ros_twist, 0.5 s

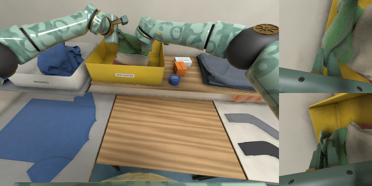R 693 -40 573, 84 -5 -54, -54 2 -84, 10. L 709 97 600, 79 -30 -53, -55 2 -83, 9. Base. Head 0 48. Camera 98 0 826, 67 0 -74, 0 -100 0

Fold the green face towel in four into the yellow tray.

right_twist: {linear: {x: -0.059, y: 0.004, z: -0.052}, angular: {x: 0.03, y: 0.29, z: 0.00}}
right_gripper: {position: 0.006}
left_twist: {linear: {x: -0.060, y: 0.005, z: -0.050}, angular: {x: 0.04, y: 0.29, z: 0.01}}
left_gripper: {position: 0.006}
cmd_vel: {linear: {x: 0.000, y: 0.000}, angular: {z: 0.000}}
head: {pan: 0.00, tilt: 0.00}
